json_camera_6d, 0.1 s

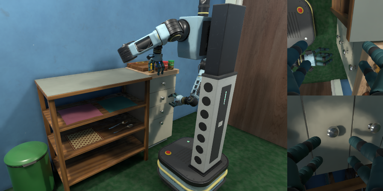R 236 36 1550, -61 -4 80, 14 98 15, 42, tips 19 -29 131, 19 29 131, -19 30 131, -19 -29 131. L 90 -183 1342, -4 88 48, -62 -40 68, 83, tips 18 50 131, 19 -50 131, -19 -50 131, -19 50 131. Base. Camera 1147, 1 -94 -35
{"right": {"position": [0.236, 0.036, 1.550], "rotation": [0.783, -0.207, 0.586, 0.142, 0.978, 0.154], "gripper": 0.042, "thumb": [0.019, -0.029, 0.131], "index": [0.019, 0.029, 0.131], "middle": [-0.019, 0.030, 0.131], "ring": [-0.019, -0.029, 0.131]}, "left": {"position": [0.090, -0.183, 1.342], "rotation": [-0.787, 0.265, -0.558, -0.616, -0.400, 0.679], "gripper": 0.083, "thumb": [0.018, 0.050, 0.131], "index": [0.019, -0.050, 0.131], "middle": [-0.019, -0.050, 0.131], "ring": [-0.019, 0.050, 0.131]}, "base": [0.000, 0.000, 0.000]}

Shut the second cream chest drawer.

{"done": true}
